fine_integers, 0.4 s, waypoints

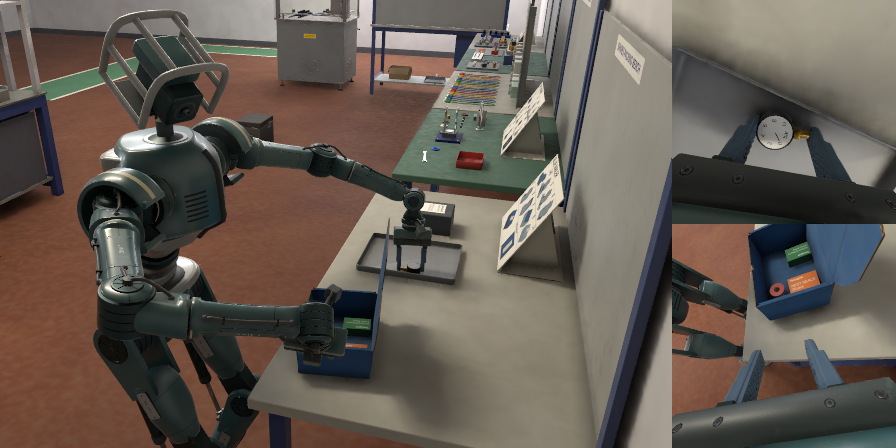R 467 -230 176, -20 63 -75, 98 19 -10, 50. L 541 444 23, 4 -18 -98, -98 -22 0, 59. Base. Camera 777 -1149 903, -26 87 -42, 96 29 1
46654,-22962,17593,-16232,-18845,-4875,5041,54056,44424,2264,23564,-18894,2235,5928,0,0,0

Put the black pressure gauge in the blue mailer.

46646,-22968,17601,-16232,-18845,-4877,5041,54076,44403,6626,23574,-18895,2233,4980,-13,-4,2
